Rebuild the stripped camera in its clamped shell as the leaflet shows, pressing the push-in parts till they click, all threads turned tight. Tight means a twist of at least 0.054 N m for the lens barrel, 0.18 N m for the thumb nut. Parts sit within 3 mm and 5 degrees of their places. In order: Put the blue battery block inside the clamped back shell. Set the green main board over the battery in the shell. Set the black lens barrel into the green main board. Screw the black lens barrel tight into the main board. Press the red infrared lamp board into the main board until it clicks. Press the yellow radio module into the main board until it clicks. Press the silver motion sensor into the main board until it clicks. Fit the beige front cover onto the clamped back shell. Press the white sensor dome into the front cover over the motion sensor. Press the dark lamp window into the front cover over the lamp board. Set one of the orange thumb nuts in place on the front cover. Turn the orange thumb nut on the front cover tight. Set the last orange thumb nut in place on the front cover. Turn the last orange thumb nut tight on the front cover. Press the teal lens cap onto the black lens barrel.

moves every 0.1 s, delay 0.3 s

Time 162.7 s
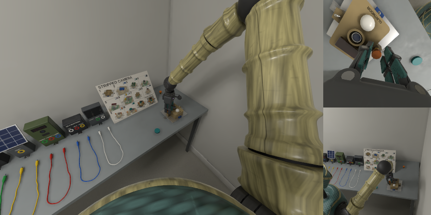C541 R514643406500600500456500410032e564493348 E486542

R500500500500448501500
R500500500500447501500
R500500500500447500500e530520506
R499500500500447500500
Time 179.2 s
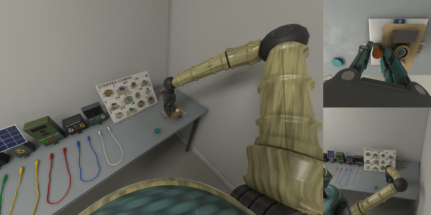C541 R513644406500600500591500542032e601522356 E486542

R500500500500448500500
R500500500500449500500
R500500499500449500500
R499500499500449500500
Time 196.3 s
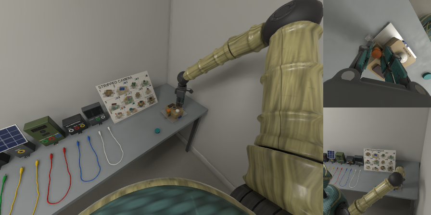C541 R538643424501600500458500409032e595509351 E486542

R499499500500446500500
R500500500500445500500
R500500500500446500500
R500499500500448500500
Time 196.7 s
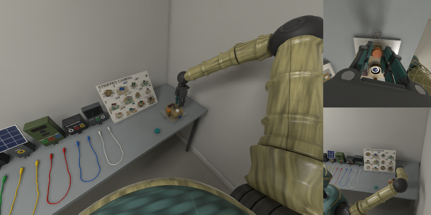C541 R538643424500600500548500412032e606518351 E486542

R499500500500449500500
R499500500500448500500
R499500500500448500500
R500500500500448500500
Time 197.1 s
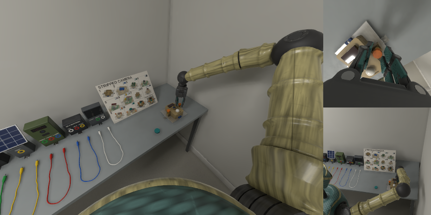C541 R538643424500600500597500475032e613525351 E486542

R500499500500447500500
R499499500500449500500
R499500500500449500500e510517500
R500500499500448500500
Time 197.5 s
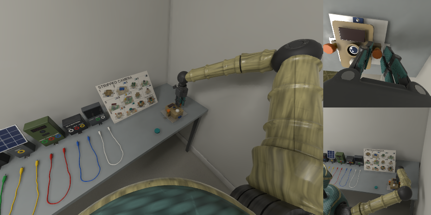C541 R538643424500600500585500552032e617532352 E486542

R501500500500448500500
R499500500500448500500
R498500500500449500500
R499499500500450500500
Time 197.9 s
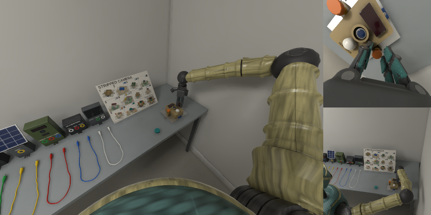C541 R538643424500600500522500597032e621538351 E486542

R500499500500450500500
R500500499500450500500
R500500500500454500500
R500500500500472500500
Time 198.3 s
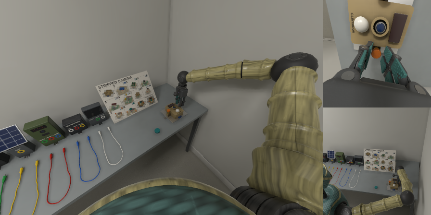C541 R538643424500600500447500585032e623542352 E486542

hold
hold
R499499499500500499500
hold
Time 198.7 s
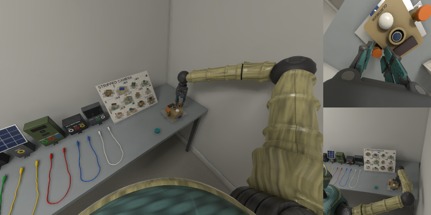C541 R538643424500600499407500538032e625544352 E486542

R499499500500500500484
hold
hold
hold
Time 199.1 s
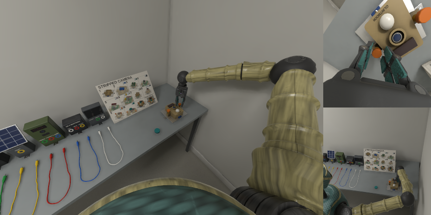C541 R538643424500600499407501537032e624544352 E486542

R499500500501503500500
R499500500501522500492
R499500500500542500500
R498500500500550501500e498496500
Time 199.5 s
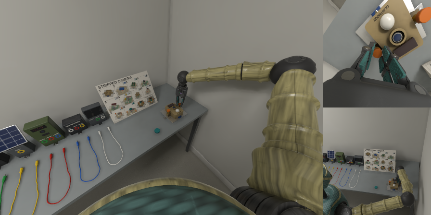C541 R538643424500600499407501537022e624544352 E486542

R498500500500551501500
R498500500500552501500
R498501500500552500500e491483500
R498501500501551500500e487476500
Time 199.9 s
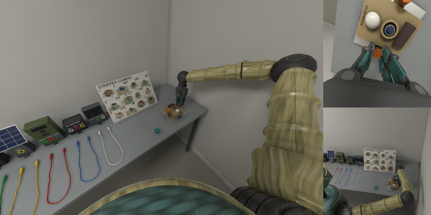C541 R538643424501600499430501572022e623542352 E486542

R498501501501552500500
R498501501500552500500
R498501501500552500500
R498501501500552500500
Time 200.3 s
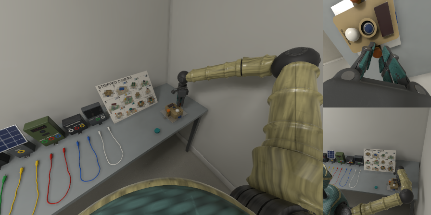C541 R538643424500600499501501600022e620536352 E486542

R498501501500552500500
R498501501501552500500
R498501501501553500500
R498501501501552500500e485483500
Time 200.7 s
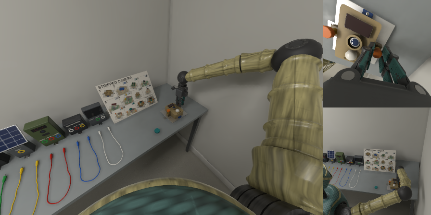C541 R538643424500600499578500562022e616530352 E486542

R498501501500553500500
R498501501500554500500
R498502501501555500500
R499502500500555500500
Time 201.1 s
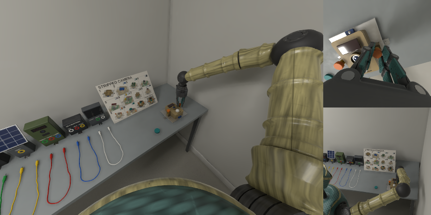C541 R538643424500600500599500488022e611524352 E486542

R499502500500554500500e475479500
R499502500500554500500
R498502500500554499500
R498502500500555499500
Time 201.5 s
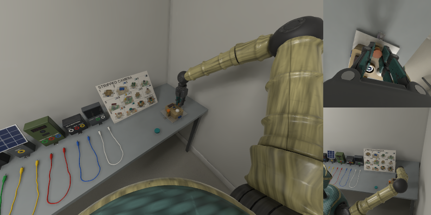C541 R538643424500600500566500425022e604516352 E486542

R499502500500555500500
R499502500500546500500
R499502500500525500500
R499502500500508500500
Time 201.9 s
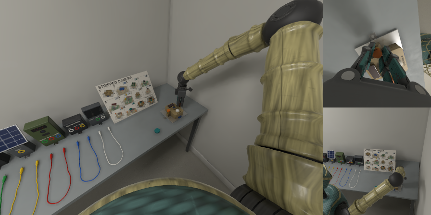C541 R538643425500600500491500400022e592507351 E486542

hold
hold
R499502500500500500510
hold
